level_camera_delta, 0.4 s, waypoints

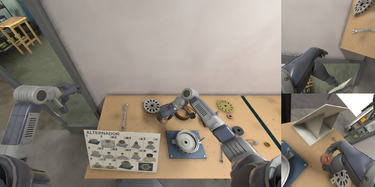R 157 673 340, 0 100 0, -97 0 -23, 35, tips 15 20 124, 24 71 125, 7 69 125, -10 43 56, -22 42 51. L -387 502 383, -36 91 20, -50 0 -87, 96, tips 15 12 123, 21 -106 124, 4 -106 125, -13 -107 122, -28 -104 102. Base. Head 0 50. Camera 811, 0 77 64, 100 0 0

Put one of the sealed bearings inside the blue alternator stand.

R633497405499521499486t501515497i499492498m500493498r500500500l501499501 L501499500m500500500 B500500500
